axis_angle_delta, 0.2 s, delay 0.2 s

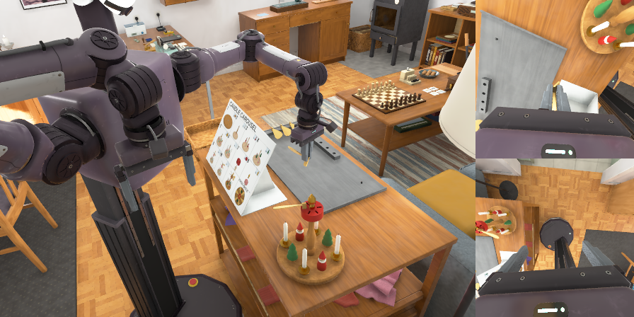R 292 -163 1242, 0 0 -100, -50 -87 0, 110. L 399 391 989, -1 0 -100, -37 -93 0, 8. Base. Camera 690 -514 1651, -43 70 -57, 88 47 -9

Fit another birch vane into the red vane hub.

right position: 0.0 0.0 0.0; rotation: 0.99 0.01 -0.17 0.1
left position: 2.7 -4.4 1.1; rotation: 0.00 0.01 -1.00 17.0; gripper: 0.8
base: 0.0 0.0 0.0
